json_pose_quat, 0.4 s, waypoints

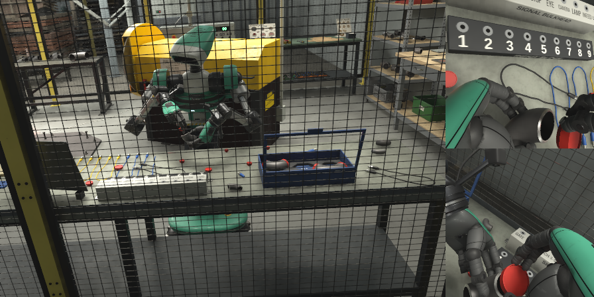R 513 -46 213, 13 34 -93, 93 29 24, 35, tips 15 20 124, 24 70 125, 6 71 125, -10 42 56, -22 42 51. L 515 -16 148, -45 -82 -36, -73 9 68, 34, tips 15 -23 124, 24 -71 126, 6 -72 126, -10 -43 56, -22 -42 51. Base. Camera 2193 182 809, -92 -2 -40, 0 100 -6
{"right": {"position": [0.513, -0.046, 0.213], "rotation": [0.047, -0.567, -0.803, -0.181], "gripper": 0.035, "thumb": [0.015, 0.020, 0.124], "index": [0.024, 0.070, 0.125], "middle": [0.006, 0.071, 0.125], "ring": [-0.010, 0.042, 0.056], "little": [-0.022, 0.042, 0.051]}, "left": {"position": [0.515, -0.016, 0.148], "rotation": [0.559, 0.669, -0.484, 0.071], "gripper": 0.034, "thumb": [0.015, -0.023, 0.124], "index": [0.024, -0.071, 0.126], "middle": [0.006, -0.072, 0.126], "ring": [-0.010, -0.043, 0.056], "little": [-0.022, -0.042, 0.051]}, "base": [0.000, 0.000, 0.000]}

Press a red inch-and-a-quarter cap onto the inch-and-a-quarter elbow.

{"right": {"position": [0.518, -0.043, 0.195], "rotation": [0.055, -0.565, -0.802, -0.187], "gripper": 0.021, "thumb": [0.016, 0.035, 0.121], "index": [0.023, 0.063, 0.124], "middle": [0.006, 0.064, 0.123], "ring": [-0.010, 0.042, 0.057], "little": [-0.021, 0.042, 0.051]}, "left": {"gripper": 0.019, "thumb": [0.020, -0.061, 0.109], "index": [0.021, -0.050, 0.119], "middle": [0.006, -0.052, 0.118]}}
